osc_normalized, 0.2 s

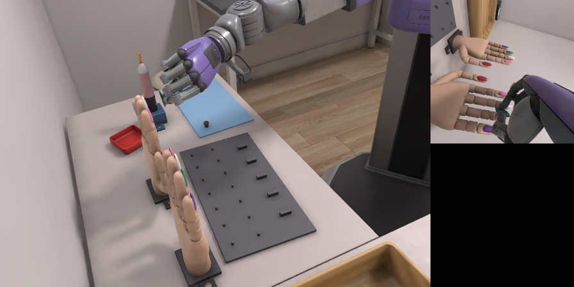R 726 -367 987, 65 -66 -38, 76 61 25, 0, tips 18 37 104, 20 57 103, 7 33 77, -8 30 70, -17 31 62. Base. Camera 1126 35 1312, -64 -47 -61, -52 85 -11

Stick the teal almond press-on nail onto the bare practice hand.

[0.009, -0.011, 0.006, -0.045, 0.009, 0.035, 1.00, 0.000, 0.000, 0.000, 0.000, 0.000, 0.000, 0.000, 0.000, 0.000, 0.000, 0.000, 0.000, 0.000, 0.000, 0.000, 0.000, 0.000, 0.000]
